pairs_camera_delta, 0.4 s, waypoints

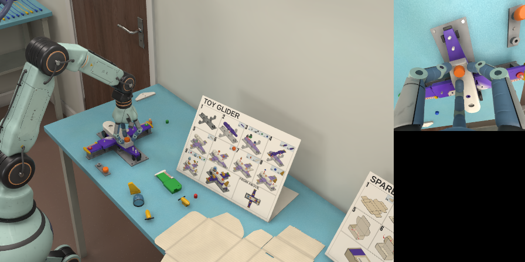R -271 25 2099, -1 82 58, -99 -9 12, 33, tips 0 -25 147, 22 12 146, -21 13 146. Base. Camera 1300, 0 -82 -57

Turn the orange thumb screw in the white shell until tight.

position x=+0 y=+0 z=+0 rotation rx=+0.1 ry=-30.9 rz=-21.6 grip=-9 thumb thumb_x=+0 thumb_y=+5 thumb_z=+0 index index_x=-4 index_y=-2 index_z=+0 middle middle_x=+3 middle_y=-2 middle_z=+0 | base forward=+0 left=+0 turn_left=+0.0
